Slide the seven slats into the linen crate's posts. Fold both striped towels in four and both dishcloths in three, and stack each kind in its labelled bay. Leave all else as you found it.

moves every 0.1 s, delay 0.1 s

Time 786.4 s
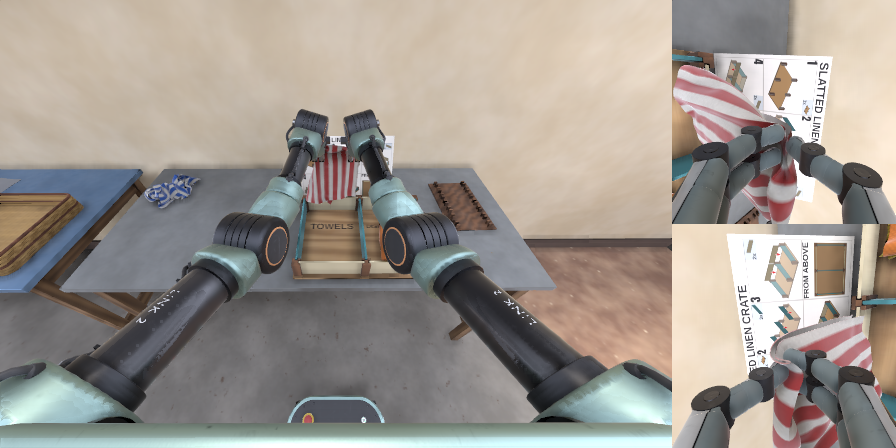C548 R515602426501567574499574433000t500496642i512507645m488508644e535577307 L486602426500567575499425567001t500510644i512492644m488491644e465577307 E500548

R500475498e500474501 L500475498e499475501
R500476498500500500500e500475501 L500477499e500475501
R500476499e501475501 L500477499e500475501
R500476499e501475501 L500476498e500476501
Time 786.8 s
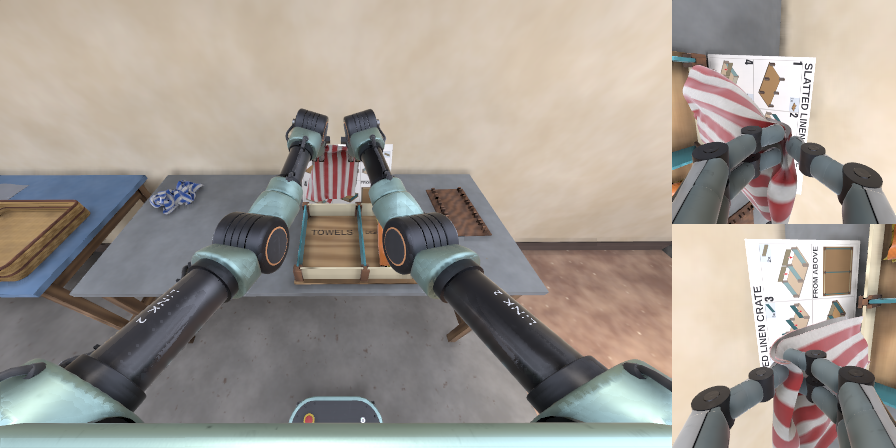C548 R515602426501567574499574433000t500496642i512507645m488508644e535577307 L486602426500567575499425567001t500510644i512492644m488491644e465577307 E500548

R500476498e501476501 L500476498e500476501
R500476498e500476501 L500476498e500476501
R500478498e501476501 L500477498e499476501
R500481498e501477500 L500481498e499477500
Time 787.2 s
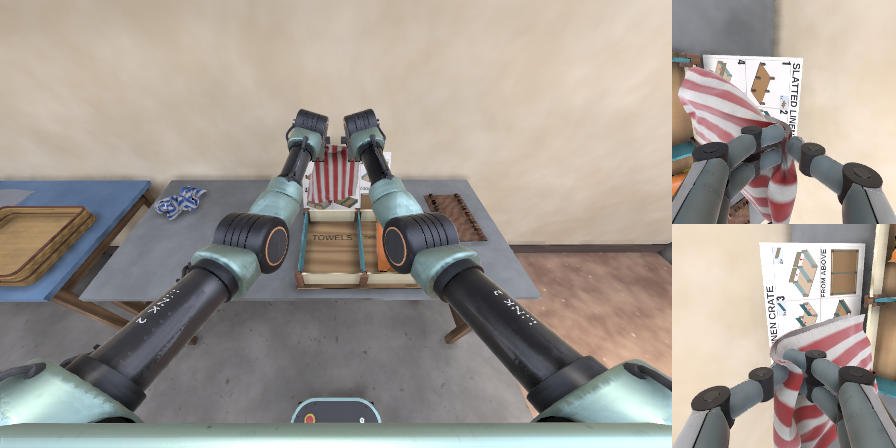C548 R515602426501567574499574433000t500496642i512507645m488508644e535577307 L486602426500567575499425567001t500510644i512492644m488491644e465577307 E500548

R500487498e501483500 L500487498e499482500
R501493499 L500493498
hold
hold
